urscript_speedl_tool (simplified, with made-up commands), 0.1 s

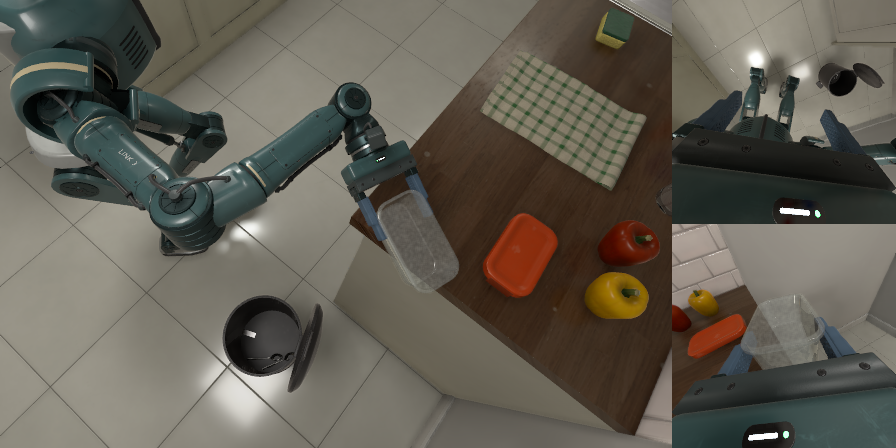R 158 568 223, 46 30 -83, -87 -2 -49, 81. L -141 394 664, 0 100 0, 21 0 -98, 110. Camera 1595, 8 93 35, 100 -8 0

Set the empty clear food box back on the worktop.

right: speedl(in_tool([-0.042, -0.208, -0.102, 0.00, 0.04, 0.09]), a=5)
right: rq_move(77)
left: speedl(in_tool([0.000, 0.000, 0.000, 0.00, 0.00, 0.00]), a=5)
left: rq_move(0)
